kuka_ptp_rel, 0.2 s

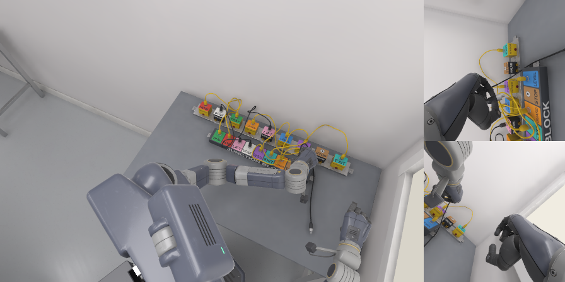R joints 73 36 -71 114 49 -42 -20, 553 -200 243, 66 15 -74, 63 44 64, 11, tips 18 28 107, 17 65 108, 6 44 74, -10 40 66, -22 39 60. L joints -1 50 -51 75 -15 -88 12, 621 77 158, 25 64 -73, -95 31 -5, 2, tips 17 -34 106, 18 -57 108, 7 -45 63, -10 -43 56, -22 -42 51. Torso joints 641. Base. Camera 46 -133 1236, 28 40 -87, 78 -62 -3

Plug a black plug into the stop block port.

R: GRIP(11.1)
L: PTP_REL {A1 -3.16, A2 2.26, A3 -1.09, A4 -9.03, A5 -4.92, A6 -1.76, A7 4.16}
L: GRIP(0.0)
